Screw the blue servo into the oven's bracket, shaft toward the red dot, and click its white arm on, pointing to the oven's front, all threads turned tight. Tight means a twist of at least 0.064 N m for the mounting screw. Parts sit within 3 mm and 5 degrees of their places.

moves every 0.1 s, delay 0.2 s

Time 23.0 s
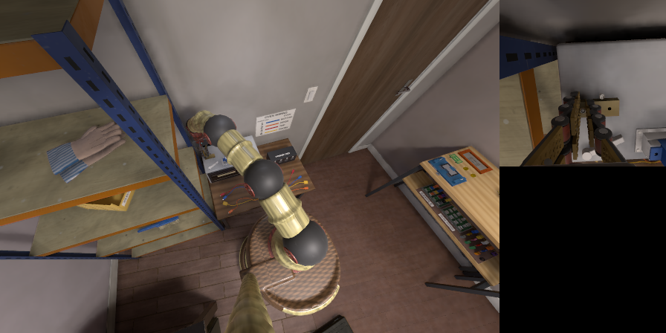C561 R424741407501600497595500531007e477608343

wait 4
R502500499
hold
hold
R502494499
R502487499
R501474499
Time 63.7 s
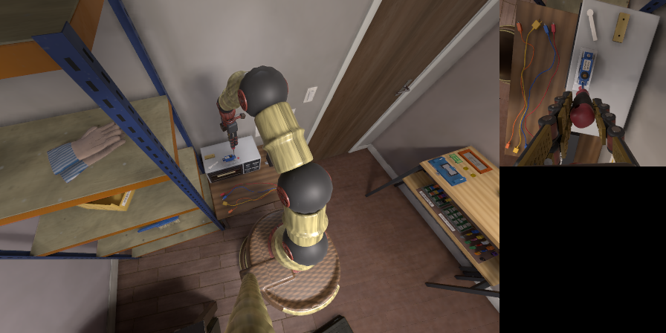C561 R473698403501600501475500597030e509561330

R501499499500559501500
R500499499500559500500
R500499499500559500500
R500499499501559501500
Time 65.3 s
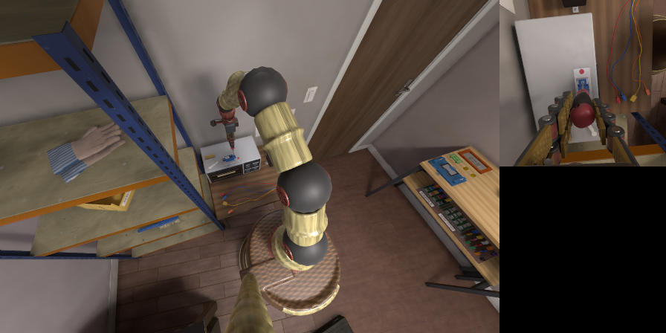C561 R473698404500600499504499400030e509562331

R501499499501515500500
hold
hold
R502499500
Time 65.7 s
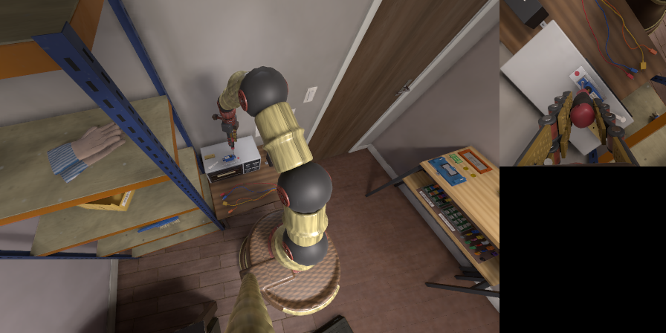C561 R473698404500600500467500406030e509561331

R502498500
R502495499
R501492499501498500500
R501492499501488500500
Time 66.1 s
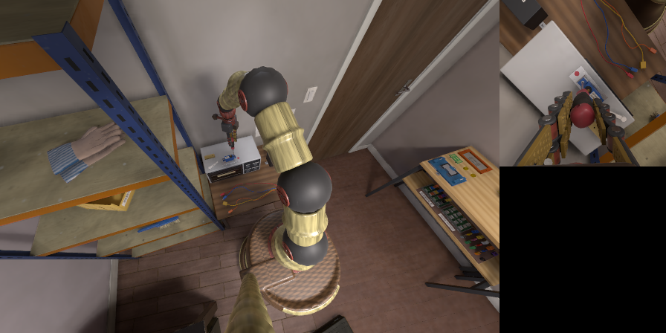C561 R473698404500600499467499406030e509561331

R501495499500475500500
R501497499500459500500
R501498499500448500500
R501498498499443500500
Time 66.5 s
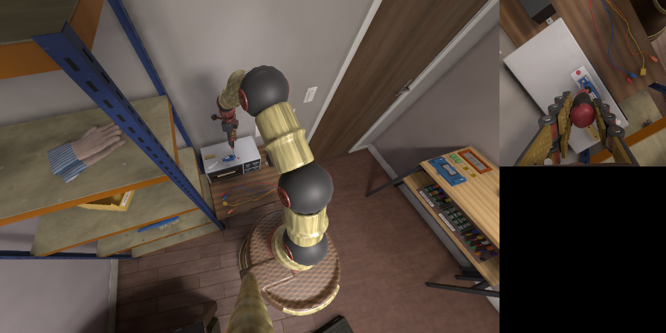C561 R473696404500600500492500400030e509560330

R501498498499441500500
R501498499500441501500
R502498498500441501500
R502498498500441500500
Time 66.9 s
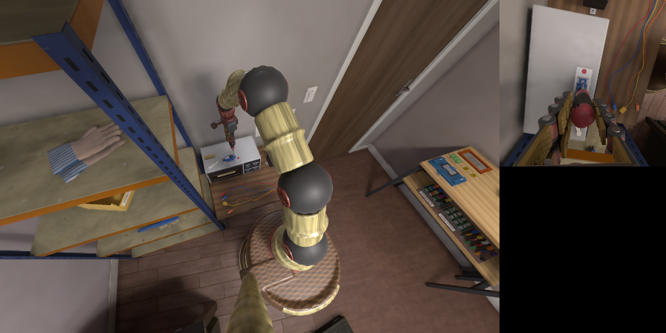C561 R472696403500600500569500427030e509560329

R502498498500441500500
R502498499500441500500
R502498499500441500500
R502498499500441500500
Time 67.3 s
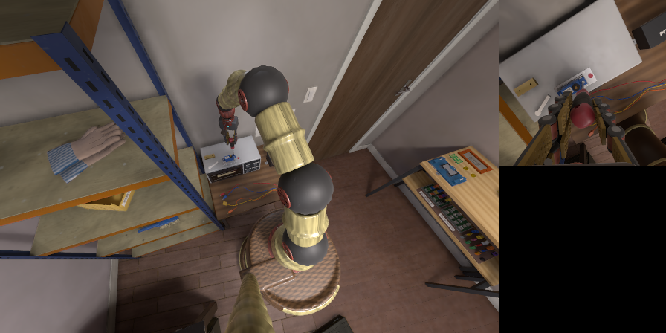C561 R473696403500600500600500505030e509560329

R502499498499441500500
R502498499500441500500
R502498499500441500500
R502498499500441500500
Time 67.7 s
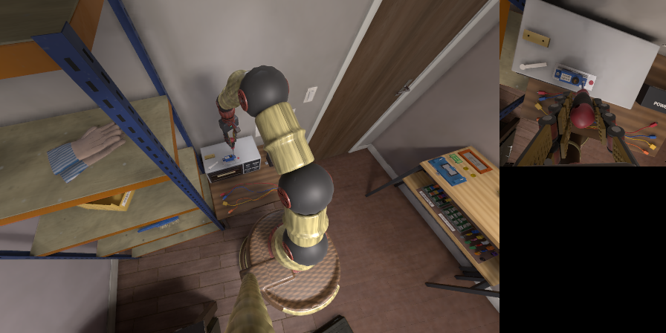C561 R473696403500600500552500585030e509560329

R502499499500441500500
R502498500500441501500
R502498500500441501500
R502498500500441500500
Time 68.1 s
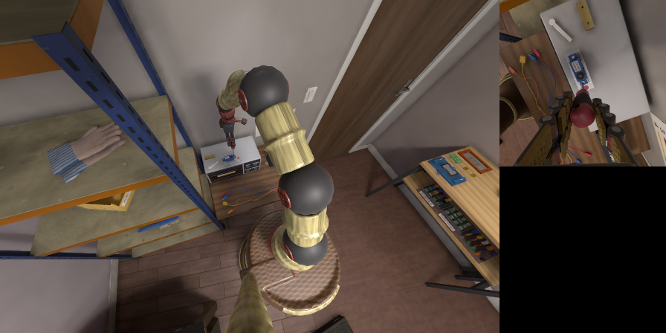C561 R473696403500600501480499598030e509560329

R502498499500443500500
R501498499500455500500
R501498499500470500500
R501498500500485500500
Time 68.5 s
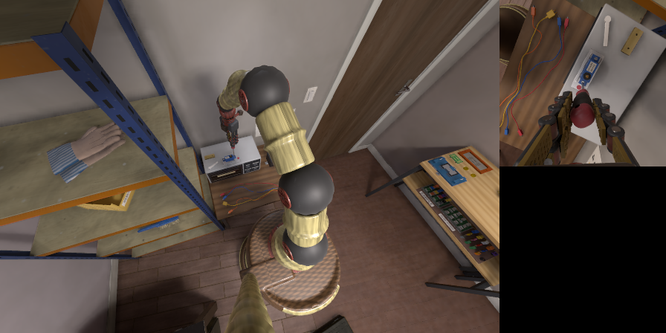C561 R473696403500600501411500546030e509560329

hold
R502498499500499501500
hold
Re495500509
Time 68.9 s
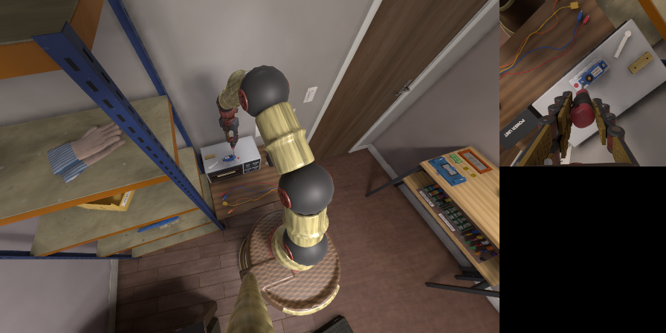C561 R473696403500600501406500533030e509560329

hold
hold
R501501500500500499500
R502504500
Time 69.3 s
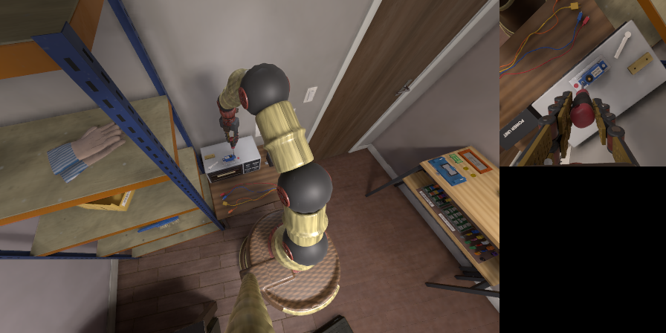C561 R473696403499600501406499533030e509559330

R501506499
R502505499500502500500
R502503499500511500500
R502503498500523500500
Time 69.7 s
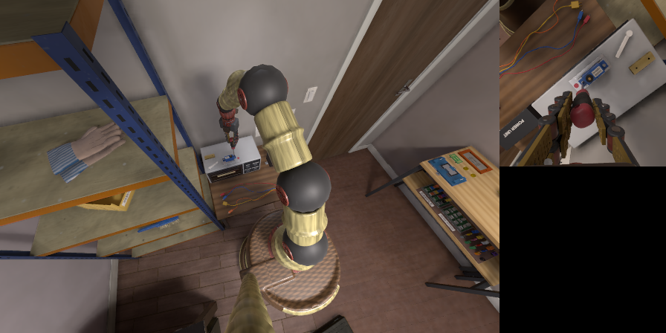C561 R473698403500600501406500533030e508560330

R502503498500537500500
R502503498500548500500
R502503498500554500500
R501503498501555500500
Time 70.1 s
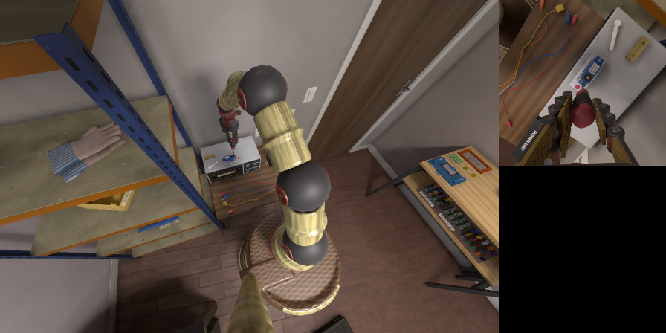C561 R473698404500600501426500567030e508561331

R501503497501555500500
R501503498501555500500
R501503498500555501500
R501503498500556501500
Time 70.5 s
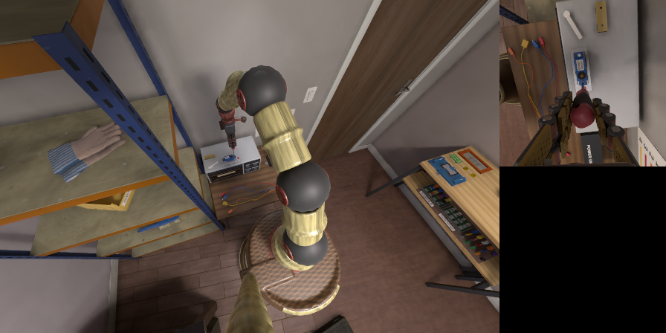C561 R473698404501600501496499600030e508561331

R501503498501556501500
R501503498501553500500
R501503498501542500500
R502503498500528501500
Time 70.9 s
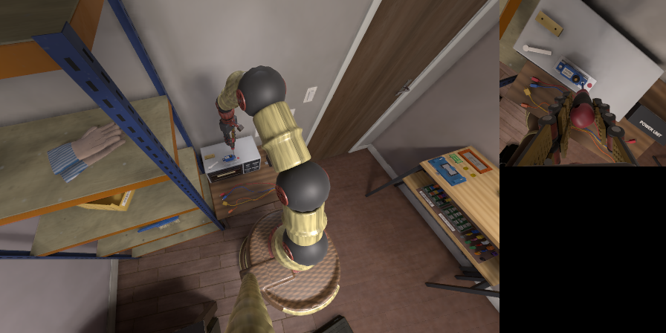C561 R472698404501600500569499572030e507561331

R502503498500514501500
hold
hold
R501503498500511501500
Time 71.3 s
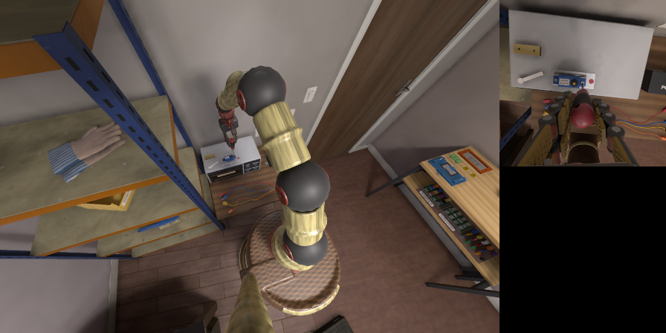C561 R472698404501600500590499544030e507561331

R501503498501522500500
R501503498501535501500
R502503499501544501500
R502503499501549501500
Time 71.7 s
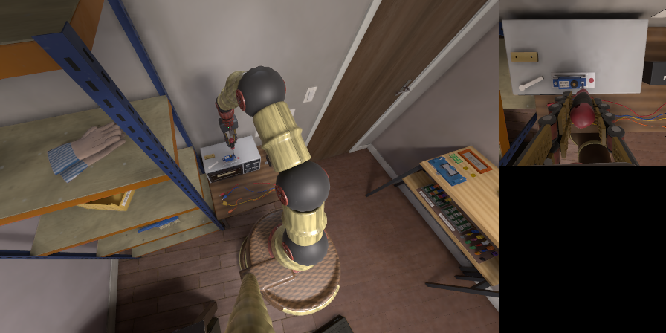C561 R472698404502600500599498517030e507561331

R501503499501548501500
R501503499501538501500
R501503499501525501500
R501503499501513501500
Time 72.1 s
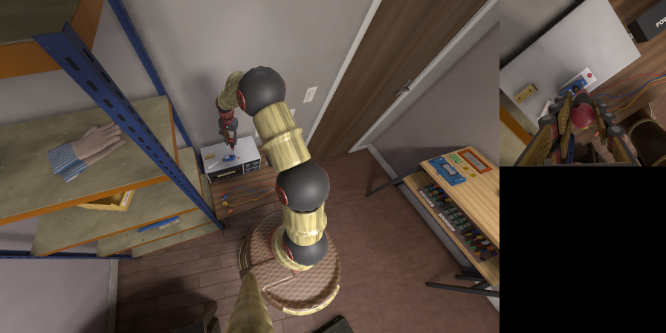C561 R472698404501600499591499458030e507562332

hold
hold
R502503499500510501500
R502503499501521501500
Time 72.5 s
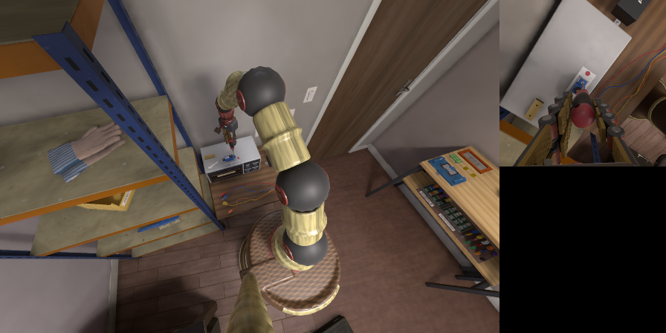C561 R472698404501600499583499444030e507562332

R502503499501532501500
R501503498501541500500
R501503499501545500500
R502503499501546501500
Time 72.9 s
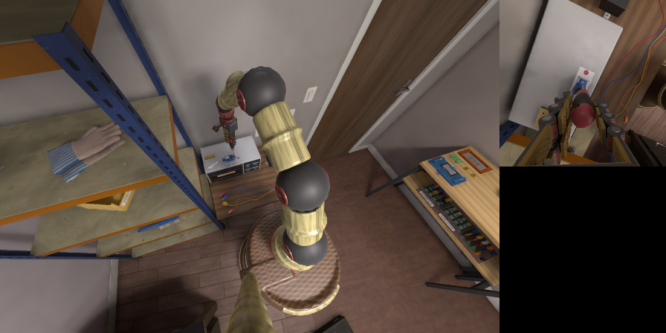C561 R472698404501600499552499415030e507562332

R502503499501546501500
R502503499502545501500
R502503499501536500500
R502503499501524500500
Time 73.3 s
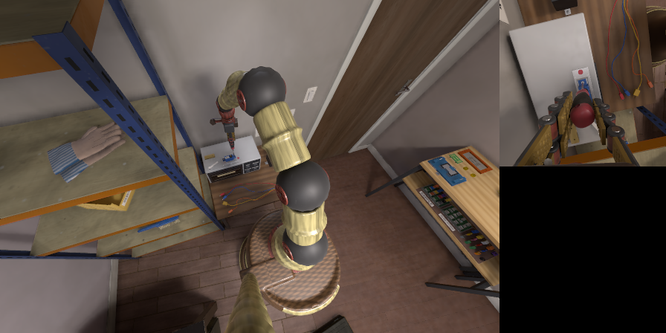C561 R472698404501600499497499400030e508562332

R502503499501512500500
hold
R502503498501501501500
hold
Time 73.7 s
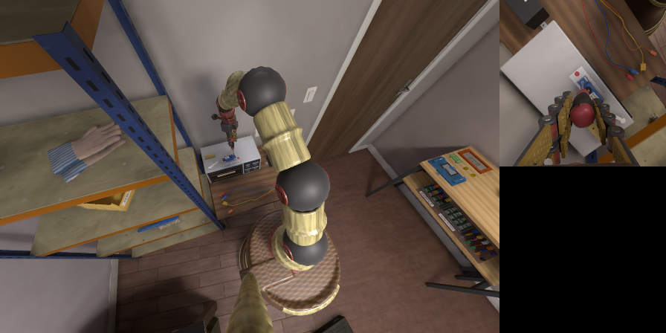C561 R472698404501600499468499405030e508562332

hold
R501499499
R501495499501498500500
R501495499501488500500
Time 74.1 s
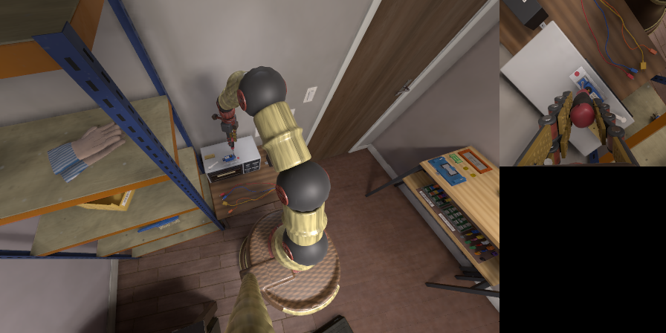C561 R472698404500600499467499405030e508562332

R501495499501476501500
R502497498500460501500
R502497498500448501500
R501498498499442500500
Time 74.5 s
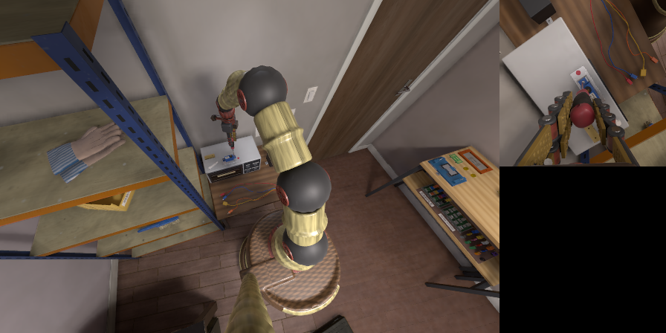C561 R472697404500600500492500400030e509561330

R501499498499441500500
R501499498499441500500
R501498498500441500500
R502498498500441500500
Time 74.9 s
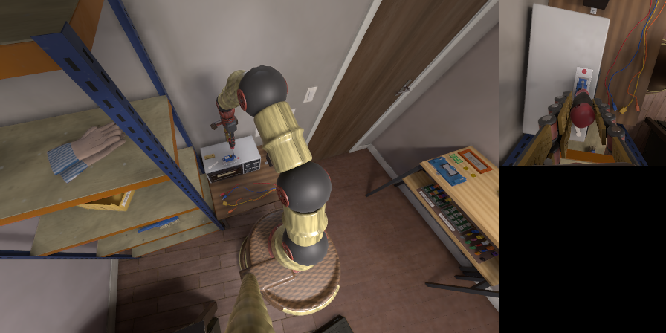C561 R472697403500600499569499427030e508561330

R502498498499441500500
R502498498499441500500
R502498499499441501500
R502499499500441501500
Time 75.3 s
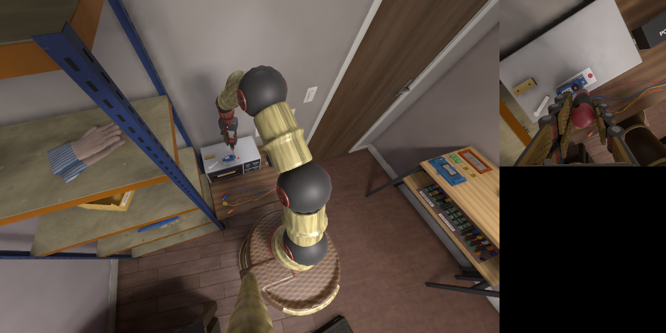C561 R472697403501600500599499516030e508561330

R503498499500441500500
R503498498500441500500
R502498499499441500500
R502499499499441500500
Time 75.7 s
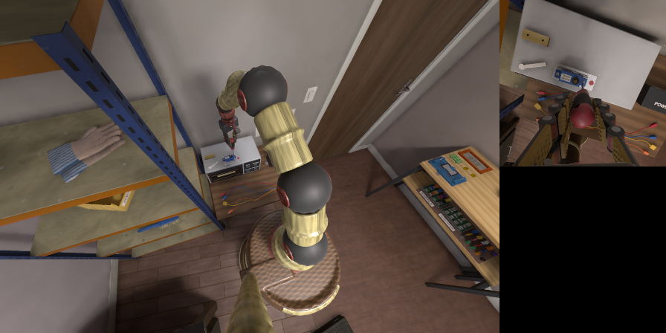C561 R473697402501600500552499585030e508560329

R502498500500441500500
R502498500500441501500
R502498500500441501500
R502498499500441500500
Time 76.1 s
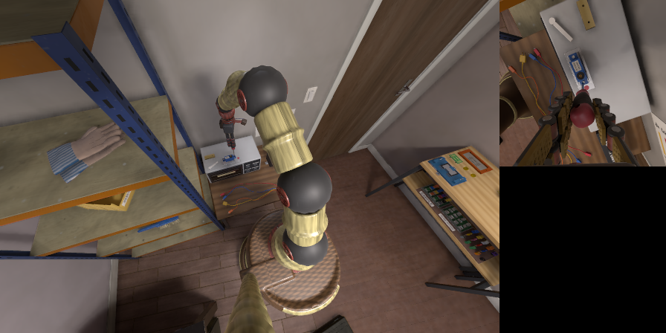C561 R473697403501600500480500598030e509560329

R501498499500443500500
R501498500500455500500
R501498500499470500500
R502498499500485500500
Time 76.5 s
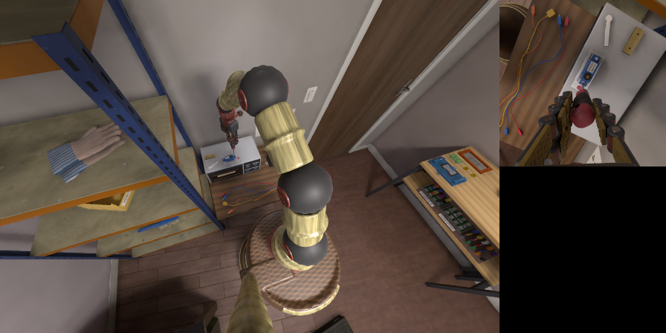C561 R473697403501600501414500551030e509560330

Re496501508
R502498499500499501500
hold
R501499499
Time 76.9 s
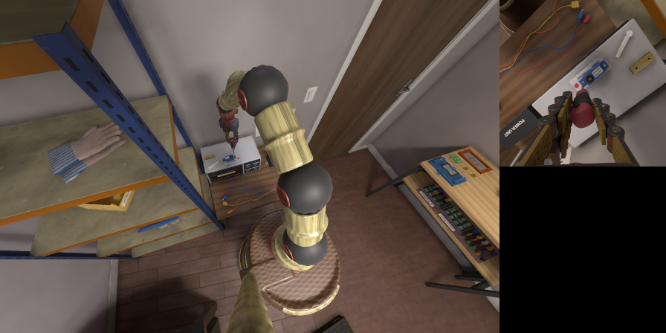C561 R473697403501600501406500533030e509559330

hold
hold
hold
R502498500
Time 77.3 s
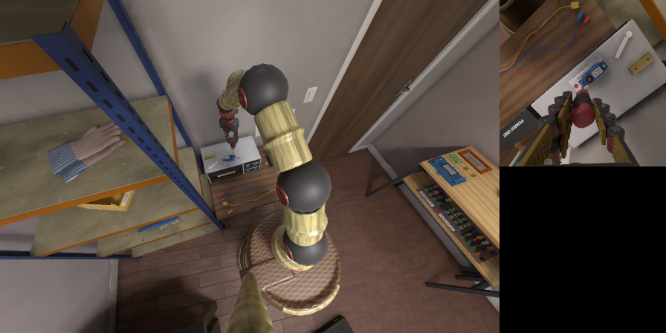C561 R473697403500600501406500533030e509560330

R502501500
R502504499500502500500
R501503499500511500500
R501501499500523500500
R501501499500538500500
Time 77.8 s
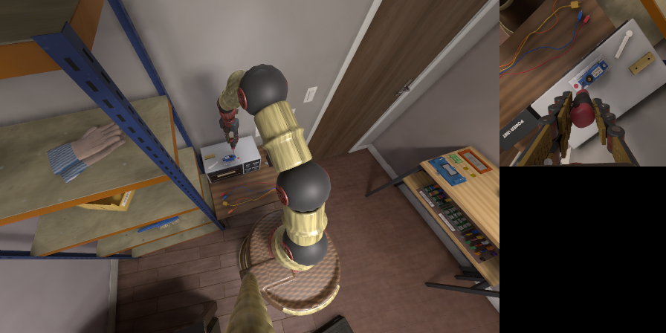C561 R473698403500600500406500535030e508560331

R501501498500549500500
R501501498500554500500
R501501498501555500500
R501501498500555500500
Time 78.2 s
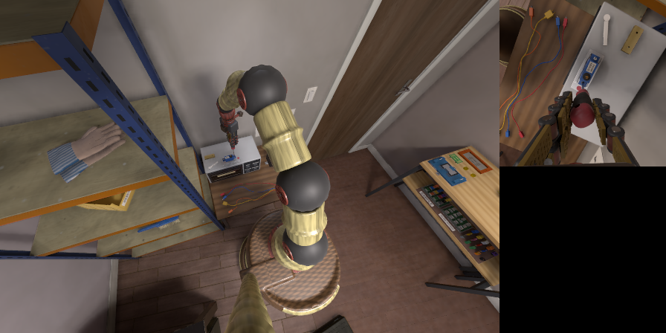C561 R473698403501600500441500581030e508561331

R501501499500555501500
R501501499500555501500
R501501498501555501500
R501501498501555500500
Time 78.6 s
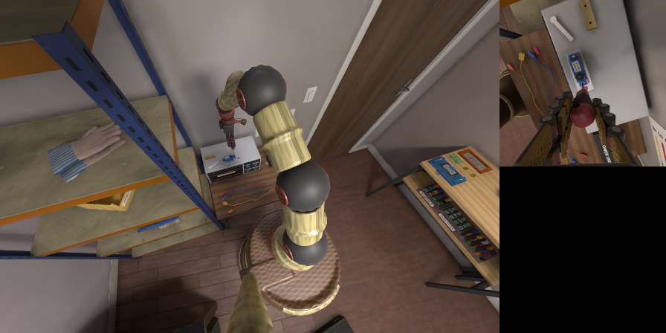C561 R472698403501600500526500596030e508561331

R501501499501553500500
R501501499500542501500
R501501499500529501500
R501501499500515501500
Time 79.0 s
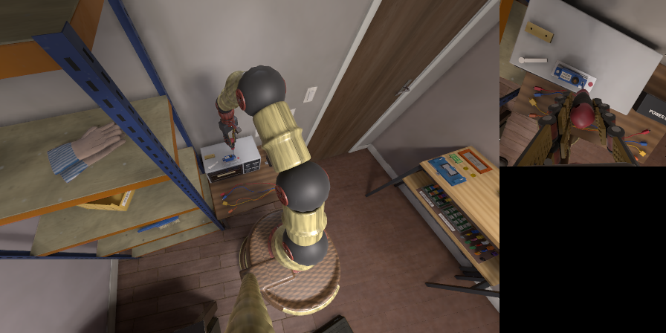C561 R472698403502600500580499560030e508561331

hold
hold
R501501498501511501500
R501501498501524501500
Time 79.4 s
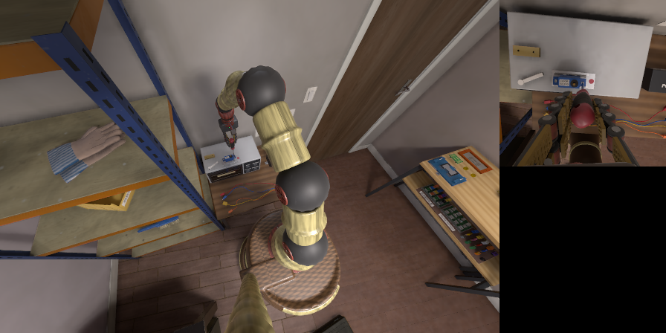C561 R472698403501600500590499544029e507561331

R501501499501538501500
R501501499500549501500
R501501500501554501500
R502501499501555501500
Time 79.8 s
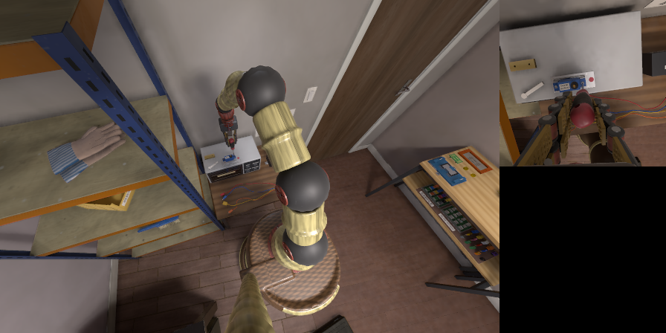C561 R472698404501600500600499494029e507561331

R502501499501555501500
R502501499501555501500
R501501499501555500500
R501501499501555500500
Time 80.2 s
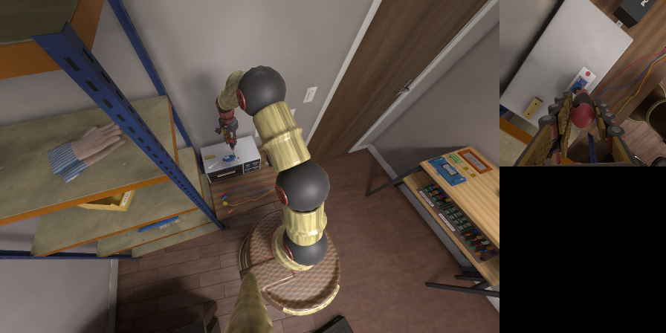C561 R472698404501600499573499432029e508561332

R502501499501556500500
R502501499501553501500
R502501499501542501500
R502501499501529500500
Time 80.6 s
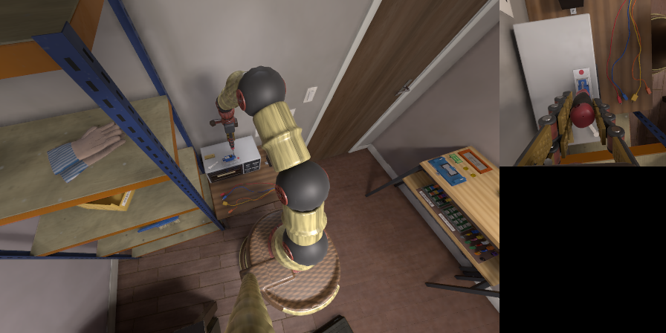C561 R472698404501600499502499400029e508562332

R501501499501515500500
hold
hold
R502501499
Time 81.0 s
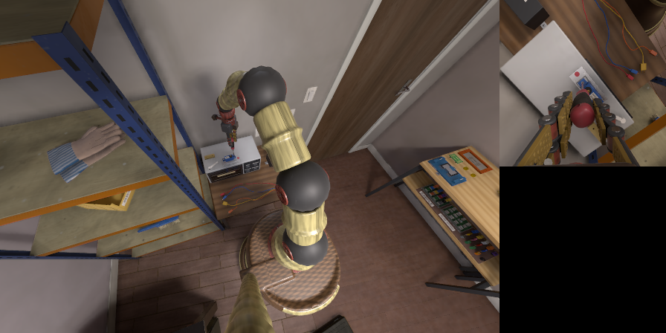C561 R472698404501600499467500405029e508562332

Re499500505
R502497499
R502494499501498501500
R501493499500488500500
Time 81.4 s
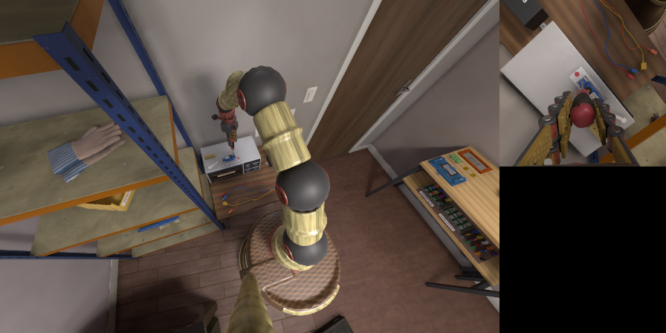C561 R472698404501600500467500405029e508561332

R501494499500476500500
R501497499500460500500
R501498499500448501500
R501498499499442501500
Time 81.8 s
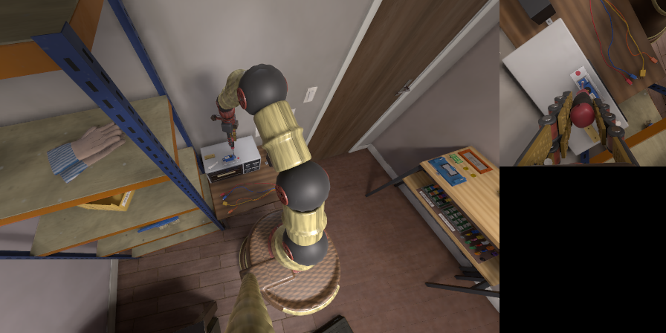C561 R473697403501600500491500400029e508560330

R501498499499441500500
R501498498500441500500
R501498498500441500500
R501498498500441500500
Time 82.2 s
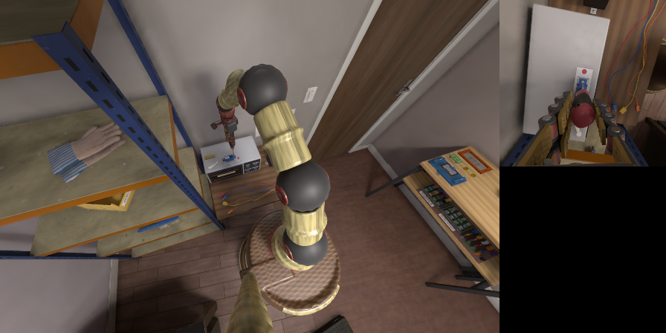C561 R472697403501600500569499427029e508560330

R501498498499441500500
R502498498499441500500
R502498499499441501500
R502499499500441501500
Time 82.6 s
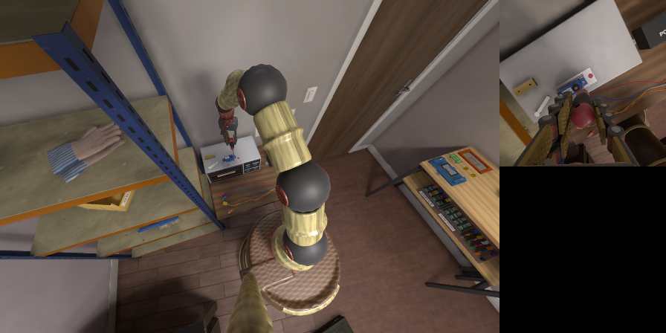C561 R472697403501600500600499505029e508560330

R502499499500441500500
R502498498500441500500
R502498498499441500500
R502498499500441500500
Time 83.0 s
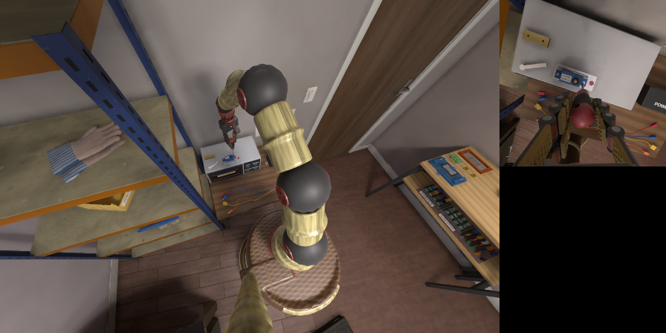C561 R472697403501600500561499579029e508560330

R502499500500441500500
R502498499500441500500
R502498499499441500500
R502498499499441501500
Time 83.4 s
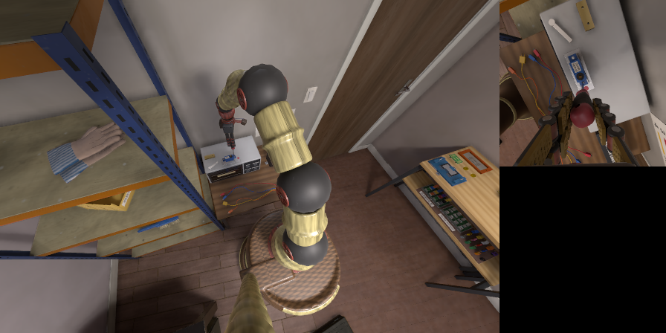C561 R473697403501600501480500598029e508560330

R502499500499443501500
R502499500500455500500
R502498499500470500500
R501498499500485500500
